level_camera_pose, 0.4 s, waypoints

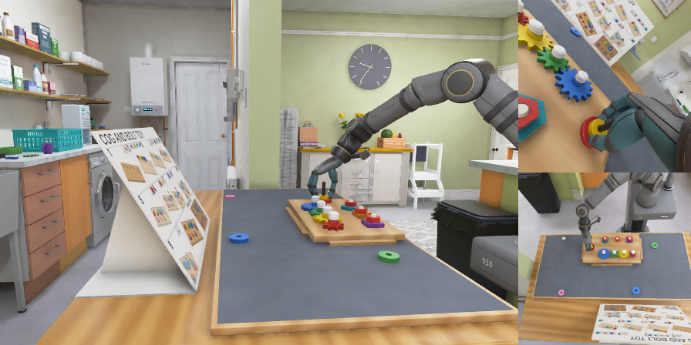R 189 210 999, 0 100 0, -100 0 -9, 25, tips 13 19 104, 18 57 106, 3 57 105. Base. Camera 265, 0 14 99, 100 -1 0
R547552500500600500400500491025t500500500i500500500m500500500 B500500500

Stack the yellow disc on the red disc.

R547549500500600500400500491031t500497500i500504500m500503500
